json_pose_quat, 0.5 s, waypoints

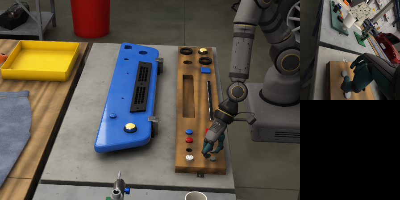R 312 289 18, 0 0 -100, 71 70 0, 16, tips 14 20 91, 14 59 91, 5 37 63. Base. Camera 453 1587 969, 4 -86 -50, -100 -6 2
{"arm": {"position": [0.312, 0.289, 0.018], "rotation": [0.002, -0.385, -0.923, 0.000], "gripper": 0.016, "thumb": [0.014, 0.020, 0.091], "index": [0.014, 0.059, 0.091], "middle": [0.005, 0.037, 0.063]}, "base": [0.000, 0.000, 0.000]}

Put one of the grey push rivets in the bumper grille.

{"arm": {"position": [0.311, 0.290, -0.002], "rotation": [-0.003, -0.386, -0.923, 0.000], "thumb": [0.014, 0.020, 0.090]}}
